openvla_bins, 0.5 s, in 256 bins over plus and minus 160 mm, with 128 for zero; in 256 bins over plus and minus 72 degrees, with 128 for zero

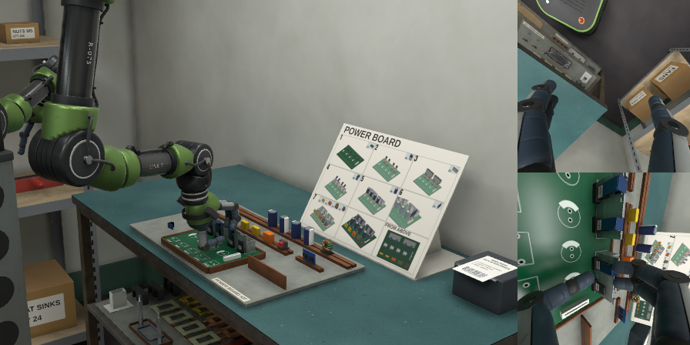R -73 147 1631, 49 54 68, 49 -82 30, 22, tips 0 -20 129, 12 19 131, -12 19 130. L -602 -57 1913, 0 96 28, -94 -10 34, 126, tips 0 75 145, 12 -74 147, -12 -74 147. Base. Camera 654, 0 -96 -28

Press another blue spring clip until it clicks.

128 128 129 128 128 128 45 128 128 128 128 128 128 128 128 128 128 128 128 128 128 128 255 128 128 128 128 128 128 128 128 128 128 128 128
